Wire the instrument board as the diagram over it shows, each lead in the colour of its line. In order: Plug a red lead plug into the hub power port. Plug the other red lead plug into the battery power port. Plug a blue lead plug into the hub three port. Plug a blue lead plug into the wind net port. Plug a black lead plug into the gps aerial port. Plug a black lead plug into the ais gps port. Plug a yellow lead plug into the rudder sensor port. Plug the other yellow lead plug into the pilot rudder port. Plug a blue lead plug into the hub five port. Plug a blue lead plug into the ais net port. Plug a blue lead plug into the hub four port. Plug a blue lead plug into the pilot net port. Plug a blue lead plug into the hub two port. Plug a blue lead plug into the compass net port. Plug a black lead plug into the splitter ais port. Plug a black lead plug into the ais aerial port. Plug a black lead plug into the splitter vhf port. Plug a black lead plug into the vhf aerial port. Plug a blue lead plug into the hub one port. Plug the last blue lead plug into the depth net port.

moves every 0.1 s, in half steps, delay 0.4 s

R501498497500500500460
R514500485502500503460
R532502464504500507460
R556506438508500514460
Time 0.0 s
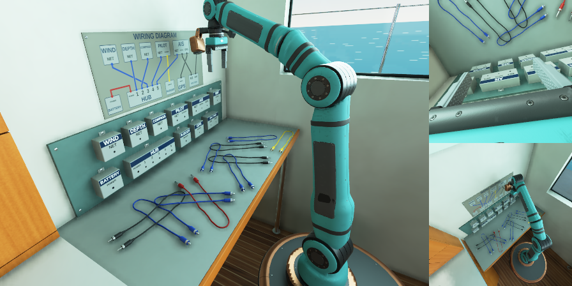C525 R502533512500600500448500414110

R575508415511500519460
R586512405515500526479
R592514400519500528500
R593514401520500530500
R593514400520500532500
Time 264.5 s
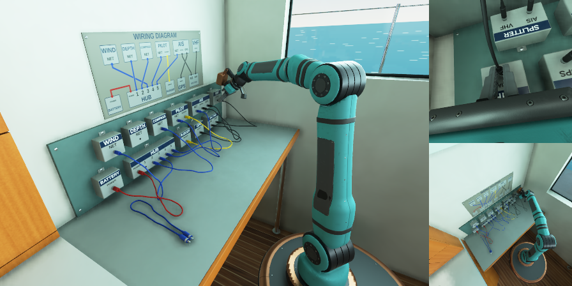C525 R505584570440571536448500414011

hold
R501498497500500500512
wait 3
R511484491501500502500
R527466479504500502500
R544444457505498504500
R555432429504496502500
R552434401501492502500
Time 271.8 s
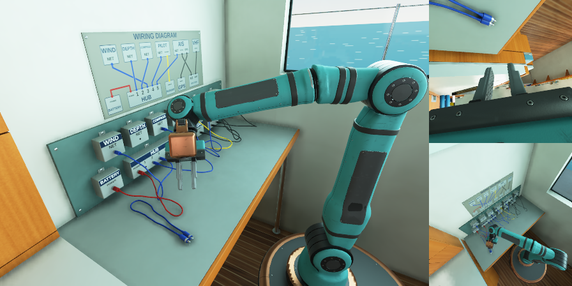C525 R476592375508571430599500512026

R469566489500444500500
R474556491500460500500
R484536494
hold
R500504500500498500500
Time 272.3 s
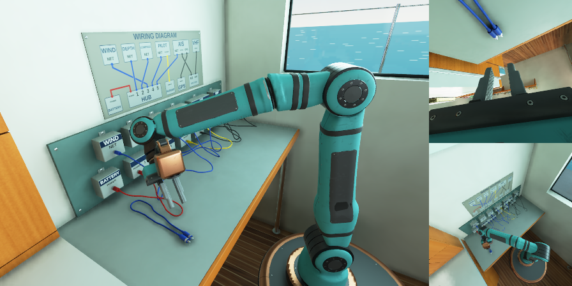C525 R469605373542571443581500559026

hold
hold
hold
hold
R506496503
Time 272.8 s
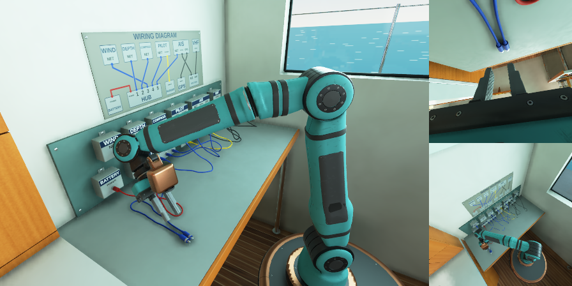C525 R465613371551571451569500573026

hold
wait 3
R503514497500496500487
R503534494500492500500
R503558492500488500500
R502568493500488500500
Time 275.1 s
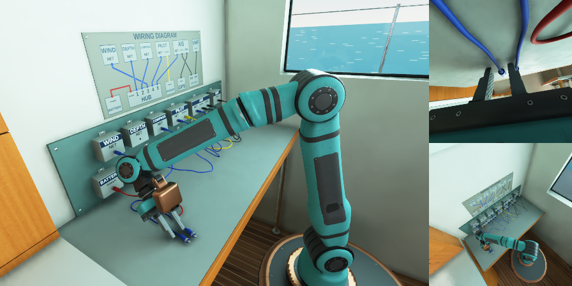C525 R467628370555570455564500577026

R514500489
hold
hold
R506500498500498500478
hold
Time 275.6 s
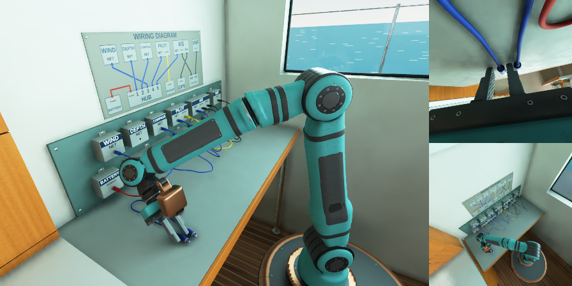C525 R471628366555570455564500577022

hold
hold
hold
hold
R501464502500502500500
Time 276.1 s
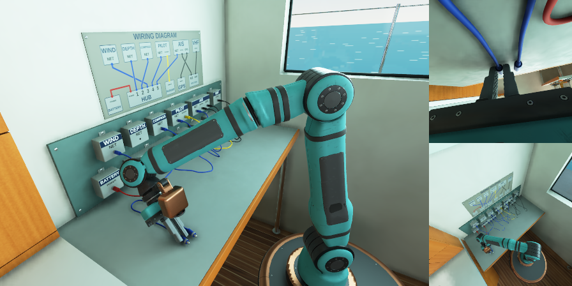C525 R472628365555571455563500577011

R498424504500506500500
R489374512500516500500
R478346524500528500500
R465334533500540500500
R455330542500546500500
R449330545500552500500
R445330548498554499500
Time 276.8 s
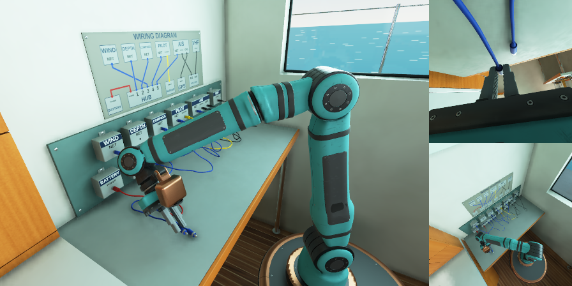C525 R471616366553571453567500574011

R445330549497558500500
R444330550496562500500
R444330552489566499500
R442328552482568497500
R443330552478570497500
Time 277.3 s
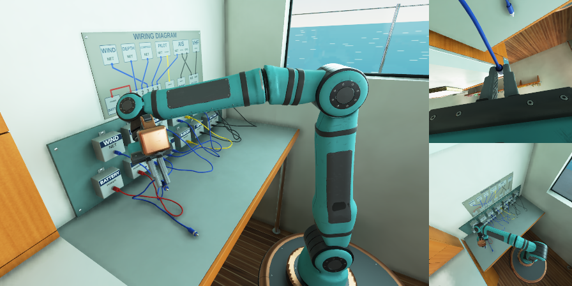C525 R461583374535571439587499549011

R443330552474570499500
R444332550474572501500
R443334549474572506500
R444336549477574508500
R444338549478574510500
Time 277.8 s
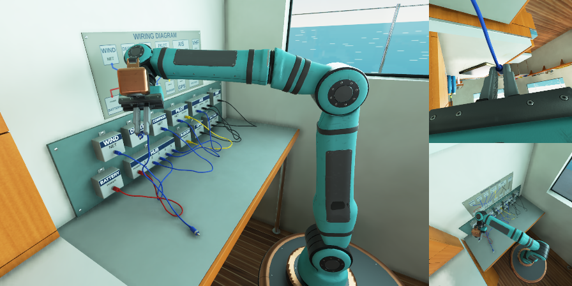C525 R450553384508566425599500511011

R445338547477574513500
R449336544477574513500
R459336530481574515500
R476340507487574513500
R511374463493572511500
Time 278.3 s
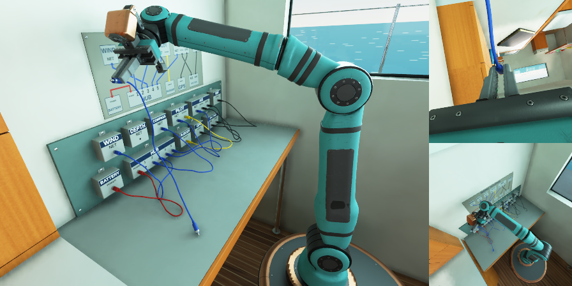C525 R438517394464551422591500458012

R547418425496570507500
R582484410499568504500
R601540423501568503500
R595596468503568495500
R581634514504570486500
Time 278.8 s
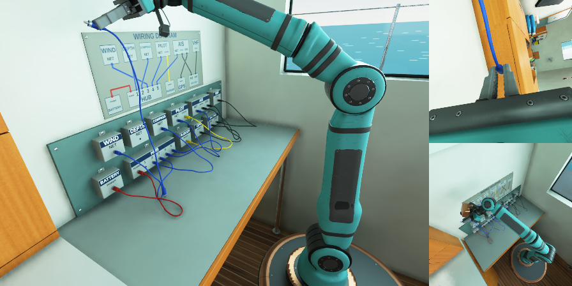C525 R432488396427541445560499420012

R561658551504570480500
R544668571503568476500
R529670578501566474500
R516670578499564474500
R503670578496560474500
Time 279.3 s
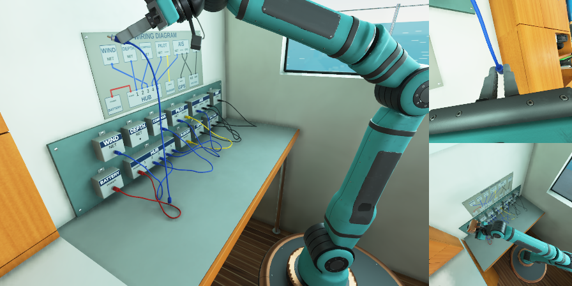C525 R449501387411543484517499401012

R495670578496556474500
R489670577494552475500
R486670576492548475500
R485668575492536480500
R484666574492522484500
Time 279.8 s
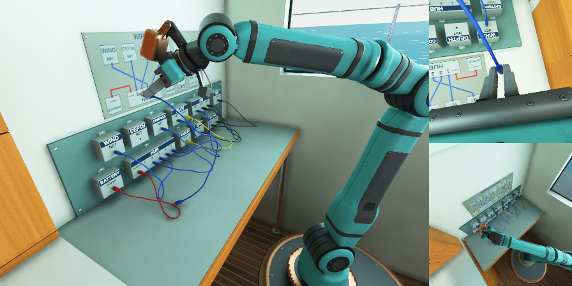C525 R453535402421557521473499404012

R484664575
R485664574497504495500
R478662573
R470658574
R453650577
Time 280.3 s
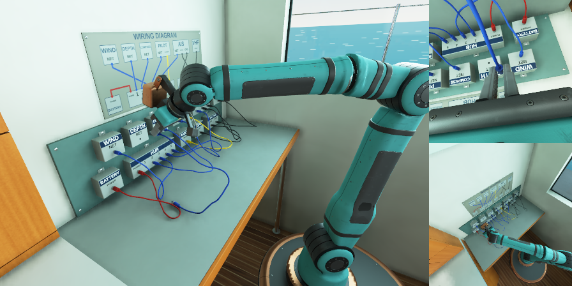C525 R449569417437569537449500414012

R439638577
R433612566
R438580552
R459544532
R479518515
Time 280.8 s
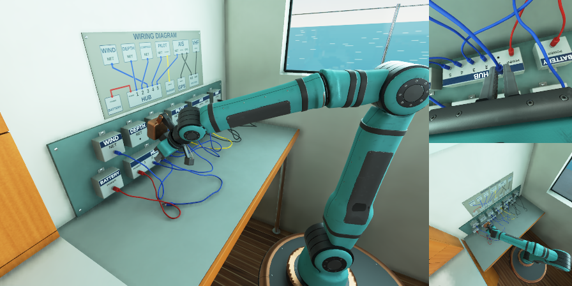C525 R443601432439570537448500414012

hold
hold
hold
hold
hold
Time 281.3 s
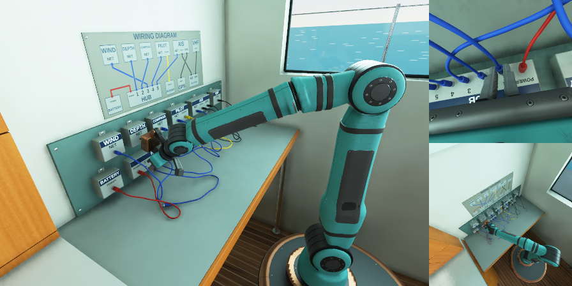C525 R433615441439570537448500414012

hold
hold
hold
R498496501
R495496503
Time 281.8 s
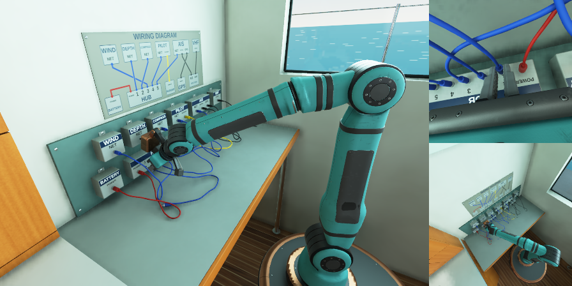C525 R433615441439570537448500414012

R490496506
R488498507
R488496507
R489496509
R489496509
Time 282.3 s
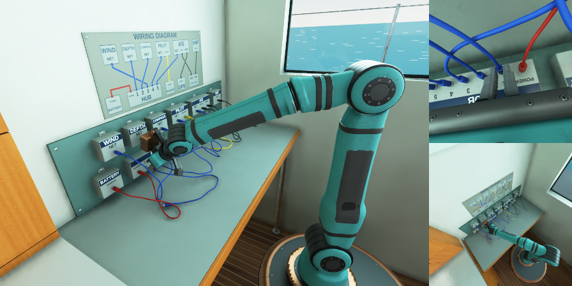C525 R432615441439570537448500414012

R489498509
R486500508
R485500509501498502500
R481502511
R481502511
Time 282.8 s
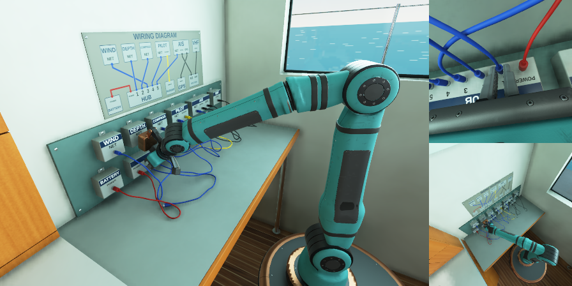C525 R430615442439571537448500415012

R502498499500500500500
hold
R502498499
hold
hold
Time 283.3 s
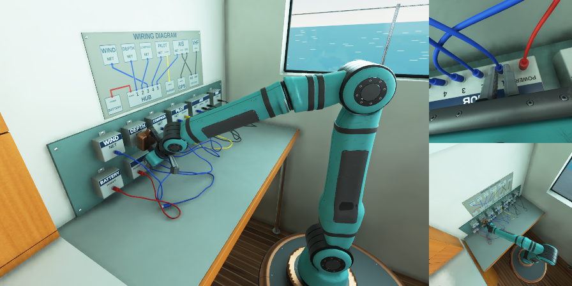C525 R428615443440571536449500414012

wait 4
R501498502501500502512
hold
hold
hold
R510484494
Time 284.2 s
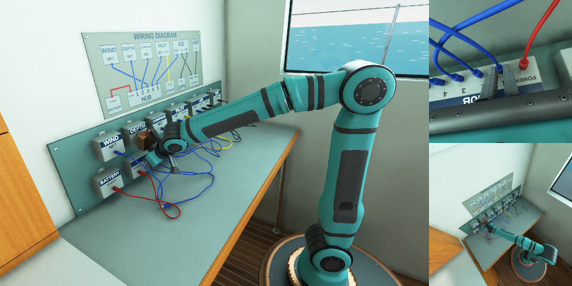C525 R428615443440571536449500414012

R522462487501500502500
R541432475501498502500
R556406469499494503500
R569392459498486501500
R575390454500478500500
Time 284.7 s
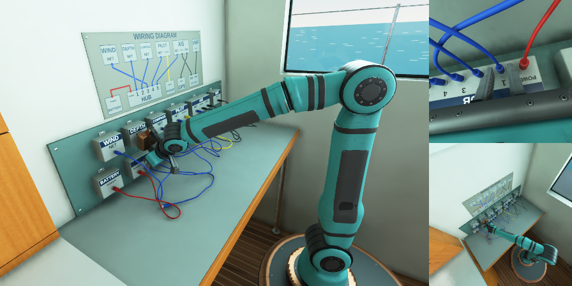C525 R428615443439571537449500414024

R580396443500470500500
R587406434500466500500
R592420423500462500500
R598436414500458500500
R601450407500456500500
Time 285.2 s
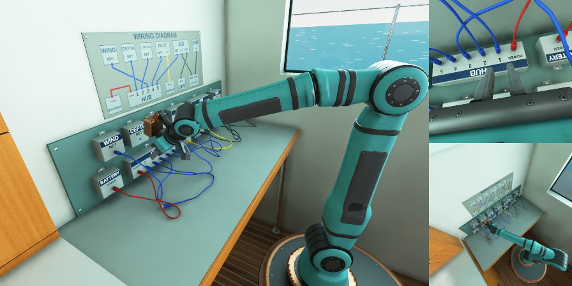C525 R440596436436570532455500411024

R604464401498454501500
R604472399498454498500
R605478396498454498500
R605480396500454498500
R605482395500456500500
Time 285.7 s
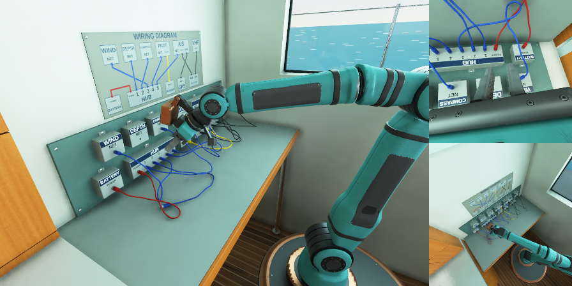C525 R459582420430570514481500402024

R605482395498458500500
R606482395498462500500
R599482404498466498500
R585486415498474498500
R561490439499482498500
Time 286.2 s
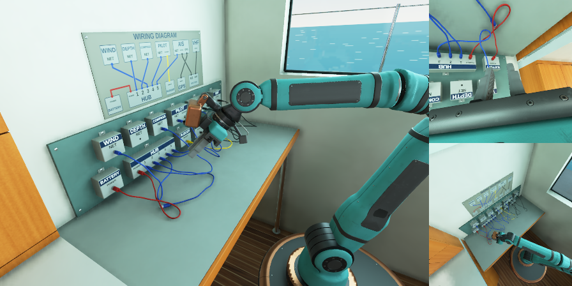C525 R480578399429570492512501401024

R535494465
R516498484
R504500495500498500500
hold
hold
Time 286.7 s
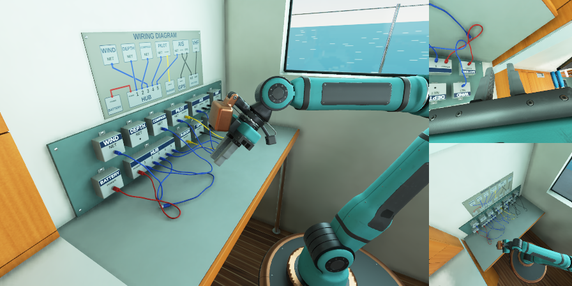C525 R496575383432570478530500405024

R479506512
R456512523501500498500
R429522541
R411528550501502498500
R404536558
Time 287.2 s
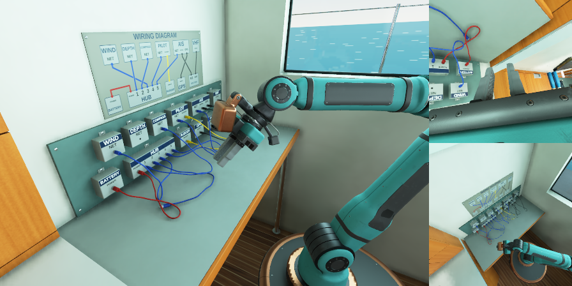C525 R498575381433570477532500405024

R402542557500504500500
R405548556
R408554555500504500500
R411562553
R419566549
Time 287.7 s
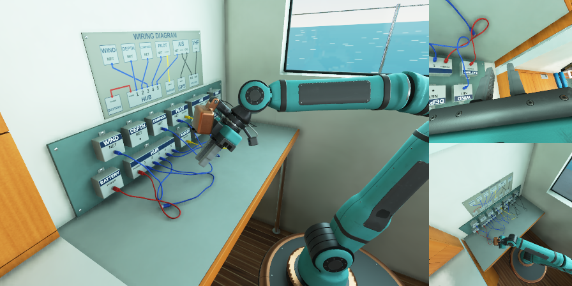C525 R483580390433571477532500405024

R435560540501502503500
R452548531
R474530517
R489514507500502500500
hold
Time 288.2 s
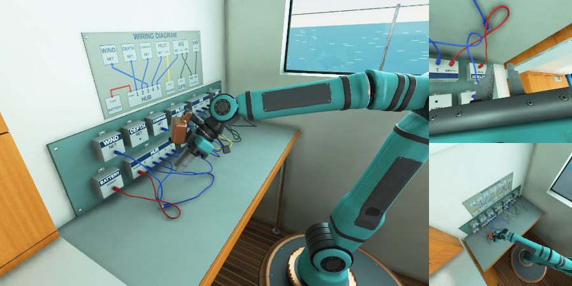C525 R465592401433571478530499405024

hold
hold
hold
hold
R501498498
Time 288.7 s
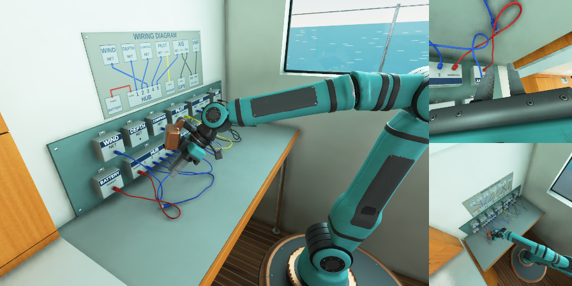C525 R460597404433571479529500404024

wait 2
R501516498500498500490
R501536498
R500564500502496501500
R500578500
R500590500502496501500
R500592500500496500500
R500594500500496500500
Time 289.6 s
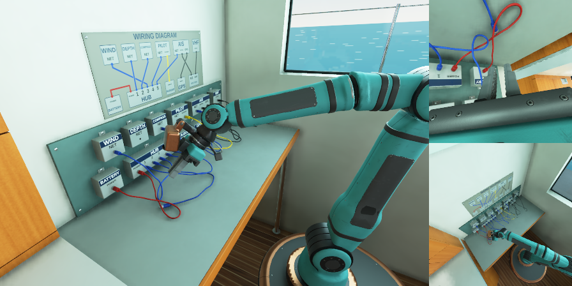C525 R460599404433571479530500405014

R502590501500496500500
R502576501
R502558501
R503536499
hold
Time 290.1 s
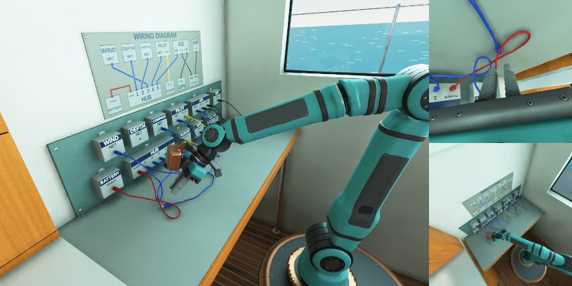C525 R459617404433571477532500405014

hold
hold
hold
R503500499500500500487
hold
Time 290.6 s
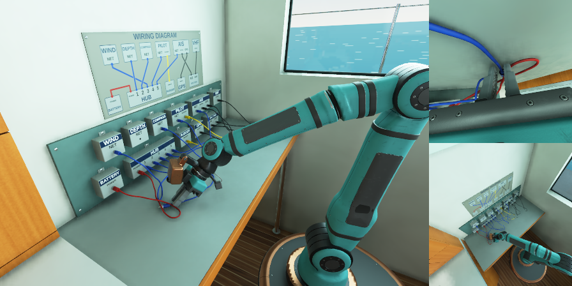C525 R459628404433571477533501406013

hold
hold
hold
hold
R508500507
R514498515
